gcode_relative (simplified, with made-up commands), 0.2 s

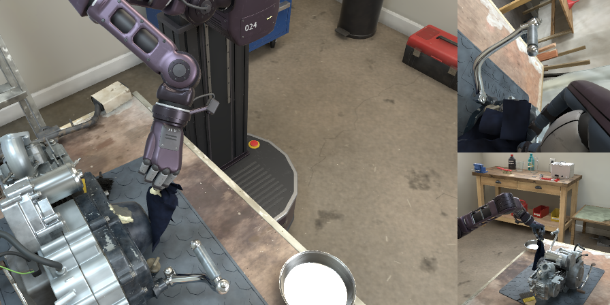R 379 -480 240, -22 -40 -89, 87 -50 1, 0, tips 12 31 104, 14 44 104, 5 36 57, -8 35 51, -18 33 46. Camera 843 -685 851, -53 42 -74, 63 77 -1

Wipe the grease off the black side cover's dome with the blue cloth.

G4 P0
